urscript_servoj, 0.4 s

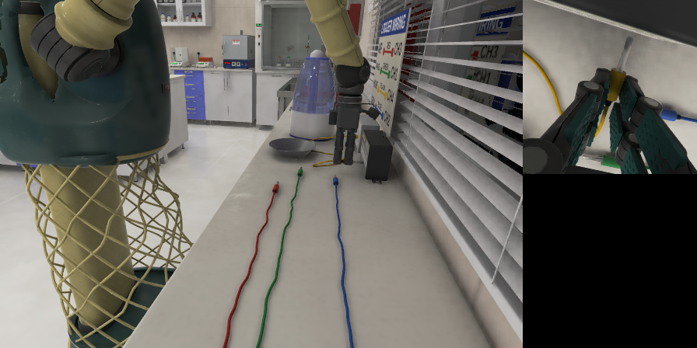R joints 131 7 20 103 -35 -37 44, 741 -105 951, 0 -1 -100, -11 -99 1, 12. Torso joints 687. Base. Camera 591 -979 1243, -9 92 -38, 100 10 1
servoj([2.2919, 0.1266, 0.3523, 1.7909, -0.6117, -0.6434, 0.7672])
rq_move(227)
set_torso([0.687])
set_base([0.000, 0.000, 0.0000])

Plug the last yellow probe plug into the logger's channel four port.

servoj([2.2692, 0.1315, 0.3564, 1.7421, -0.6046, -0.6704, 0.7433])
rq_move(255)
